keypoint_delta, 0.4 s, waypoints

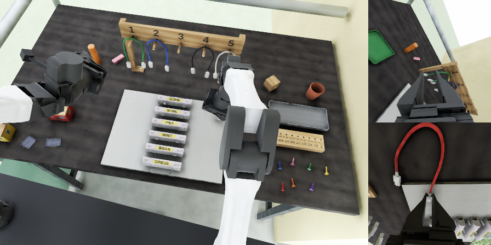R 163 753 404, -18 98 8, -29 2 -96, 14. L -285 569 499, 14 47 87, 46 -81 36, 30. Camera 781, 3 89 45, 100 -3 0

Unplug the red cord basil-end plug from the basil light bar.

R500494497507502513495499473 L500500500500500500500500500
